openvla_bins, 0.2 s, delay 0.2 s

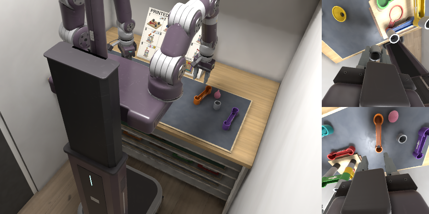R 198 -143 1482, -8 70 71, 85 42 -32, 48. L -165 -205 1420, -7 68 73, 45 67 -59, 33. Base. Camera 1111, 6 -70 -72

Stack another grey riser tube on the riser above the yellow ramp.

141 141 141 127 135 135 130 161 141 116 127 129 128 62 128 128 128
